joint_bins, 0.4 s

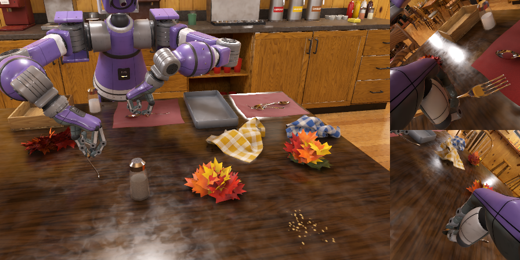R joints 116 34 -75 58 110 -73 -64, 649 -153 843, 6 -1 -100, 14 99 0, 0, tips 15 37 124, 24 48 125, 6 55 124, -10 43 55. L joints 115 39 -83 110 108 -65 -46, 420 14 832, 1 0 -100, 36 93 0, 0, tips 17 -35 107, 19 -52 108, 7 -45 63, -10 -43 56. Torso joints 293. Base. Camera 1417 -97 1258, -86 27 -44, 30 95 0

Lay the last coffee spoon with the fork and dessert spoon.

130 143 124 155 134 127 134 0 129 129 128 128 128 128 128 128 128 128 128 128 131 124 129 129 146 104 96 0 128 128 128 128 128 128 128 128 128 128 128 128 127 128 128 128
